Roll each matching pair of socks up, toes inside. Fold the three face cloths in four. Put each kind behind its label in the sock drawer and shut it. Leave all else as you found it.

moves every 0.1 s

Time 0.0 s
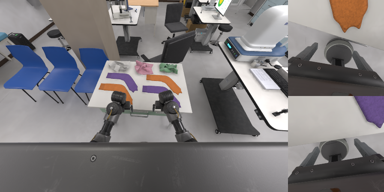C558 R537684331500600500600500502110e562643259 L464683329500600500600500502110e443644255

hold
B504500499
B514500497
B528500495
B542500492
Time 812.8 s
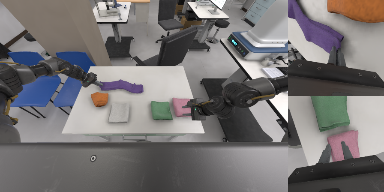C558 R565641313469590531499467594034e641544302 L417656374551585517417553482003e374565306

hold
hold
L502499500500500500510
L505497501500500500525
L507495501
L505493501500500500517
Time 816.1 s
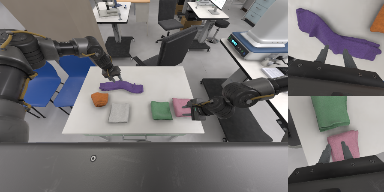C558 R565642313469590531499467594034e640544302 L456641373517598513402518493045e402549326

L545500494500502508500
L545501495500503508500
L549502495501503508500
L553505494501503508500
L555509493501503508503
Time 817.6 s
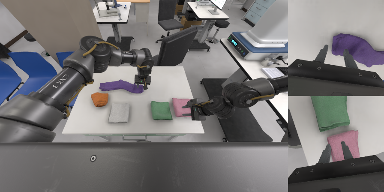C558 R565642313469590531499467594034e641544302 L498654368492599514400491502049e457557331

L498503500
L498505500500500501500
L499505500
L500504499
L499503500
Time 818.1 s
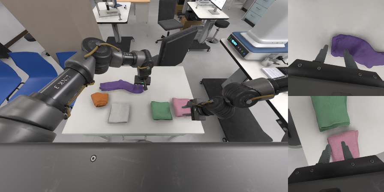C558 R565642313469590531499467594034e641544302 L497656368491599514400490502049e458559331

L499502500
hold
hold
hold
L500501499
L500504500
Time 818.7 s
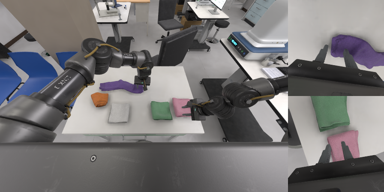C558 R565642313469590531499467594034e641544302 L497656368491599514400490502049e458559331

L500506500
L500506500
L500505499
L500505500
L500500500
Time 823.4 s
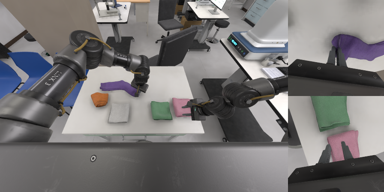C558 R565642313469590531499467594034e641544302 L493655357490598520411483543006e450553332

L495502482500514499500
L493503481500515500500
L491503482500515500500
L492503485500512500500
L494503488499509500500
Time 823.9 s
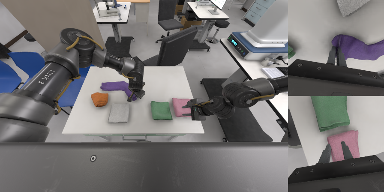C558 R565642313469590531499467594034e641544302 L489656348496598522424483562006e443552333

L497502493
hold
hold
L500498500498500498500
L500496500496501495500
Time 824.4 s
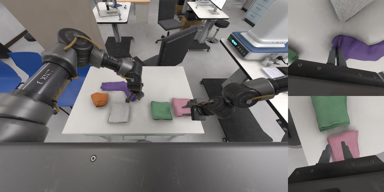C558 R565642313469590531499467594034e640544302 L489656346498598520426485566006e441552333

L499494500494501492500
L498492501492501490500
L498492502490501489500
L498492503490502489500
L497494503490501489500
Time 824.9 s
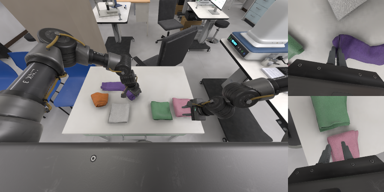C558 R565642313469590531499467594034e641544302 L488653347515599505427507568006e428552332

L496495504490501489500
L494495506490501489500
L493495507490501490500
L493496507490501490500
L493496507490501489500
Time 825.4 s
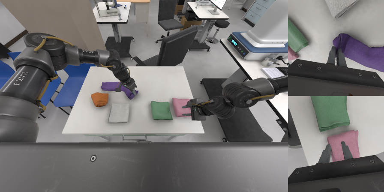C558 R565642313469590531499467594034e641544302 L485650350532594489432532566006e416554330

L493498508489500489500
L493499508489500490500
L493503507490501490500
L493506507490501490500
L493509507490501490500
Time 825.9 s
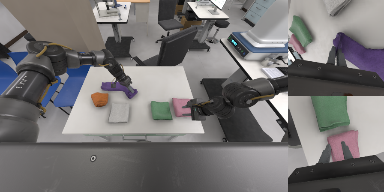C558 R565642313469590531499467594034e641544302 L481651354548583472440554559006e413560329

L493509508490501490500
L492509509491500491500
L492509508493500493500
L493508507496500496494
L495506506498500498500
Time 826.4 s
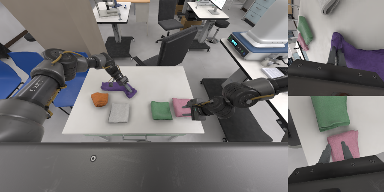C558 R565642313469590531499467594034e641544302 L478655358557573463448567552005e418568329

L497503503
hold
hold
hold
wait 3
L499501502
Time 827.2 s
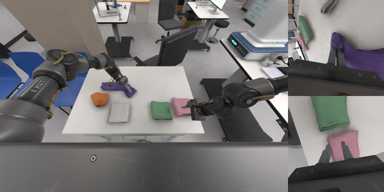C558 R565642313469590531499467594034e641544302 L477656359558573462448568552005e419568329

L497501503
L497501503
L497501503
hold
hold
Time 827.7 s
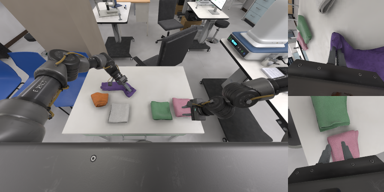C558 R565642313469590531499467594034e641544302 L476656360558572462448568552005e421569329

hold
L502499498500500500510
L503497497500500500522
L503494496
L502492497500500500513
L500493499
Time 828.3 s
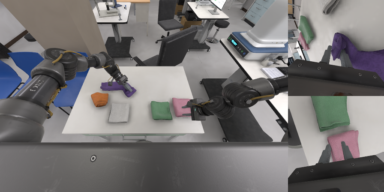C558 R565642313469590531499467594034e641544302 L477654359558572462448568552028e419567330

L499490501
L497488502
L495487502
L493488504
L491488506500500500503
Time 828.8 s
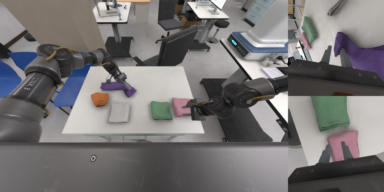C558 R565642313469590531499467594034e641544302 L475649359558572462448568552028e416563330

L491490507
L492492505
L495496503
hold
hold
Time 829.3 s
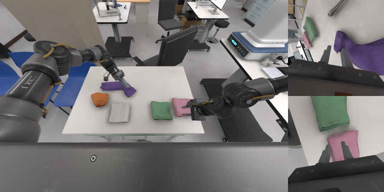C558 R565642313469590531499467594034e641544302 L472645362558572462448568552031e416561330

hold
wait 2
L501499498502500502500
L503498497505500505505
L505497496509499509500
L507497494511499512508
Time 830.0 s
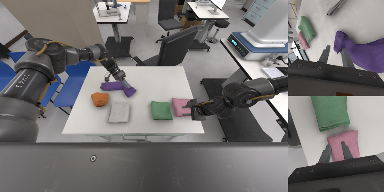C558 R565642313469590531499467594034e641544302 L473645361551580469442559557040e413558329

L508497493513499513500
L508498493513499513504
L509499493513498513500
L509500492511498512503
L511500491510498511500e510487504
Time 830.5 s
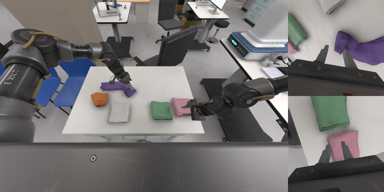C558 R565642313469590531499467594034e641544302 L478644357533594488431532564046e412551329

L513501490509499510503e515489505
L515503489509499509500e518491505
L515504488509498510503e523495505
L513505489509498510500e524495505
L513504490509498510500
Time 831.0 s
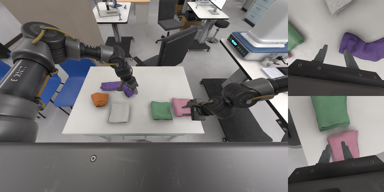C558 R565642313469590531499467594034e641544302 L485646352517599504425510565052e421547331

L510506492508499509500
L508508494508499509500
L505513495508499509500
L504517496507500508503
L499517500505500506500
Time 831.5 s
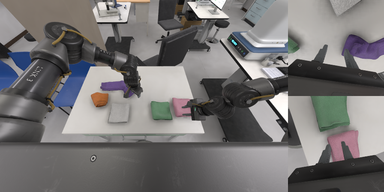C558 R565642313469590531499467594034e641544302 L488652349502599516424491565055e435548333

L494513505504500504500
L489508510
L486504511
L484501512
L485501511
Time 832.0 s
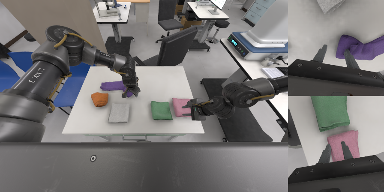C558 R565642313469590531499467594034e641544302 L482655354500598519424487564055e434551333

L488501509
L490501506
L494500502
L497500500500500501500
hold
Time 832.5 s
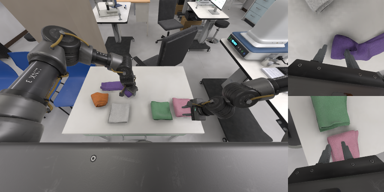C558 R565642313469590531499467594034e641544302 L479655356499598519424487564055e431550333

hold
L500501500
L500502500501500501500
L499503500
L499503500501500501500
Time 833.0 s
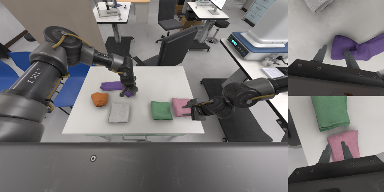C558 R565642313469590531499467594034e641544302 L478656356498598520425485564055e432551333

hold
hold
L500500500
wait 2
L500501500
L500503500
L500504500
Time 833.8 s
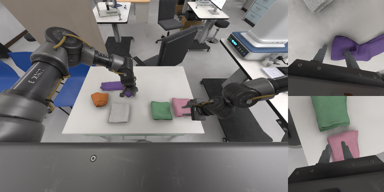C558 R565642313469590531499467594034e641544302 L478657356498598520425485564055e432552333

L500505500
L500505500
L500505500
L500500500
hold
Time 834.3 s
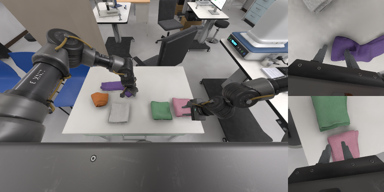C558 R565642313469590531499467594034e641544302 L478658357498598520425485564055e432553333

hold
hold
hold
hold
L499501500500500500497
